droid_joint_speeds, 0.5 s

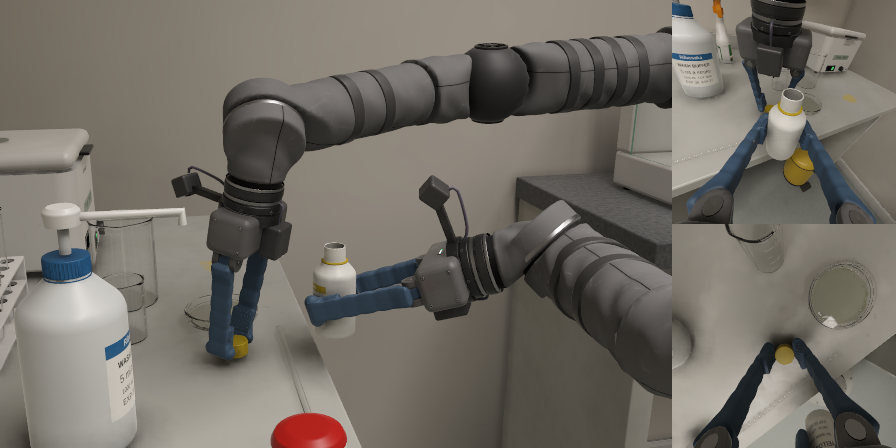R joints 87 -10 -96 31 -126 96 -145, 713 25 26, 18 -7 -98, -37 -93 0, 28. L joints 65 36 -91 121 18 -81 -72, 600 30 73, 90 -29 -34, -31 -95 0, 41. Camera 600 792 384, -1 -96 -28, -100 1 0

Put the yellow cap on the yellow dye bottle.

[0.25, 0.32, 0.08, 0.68, -0.03, 0.27, -0.08, 0.87, 0.00, 0.00, 0.00, 0.00, 0.00, 0.00, 0.00, 0.75]
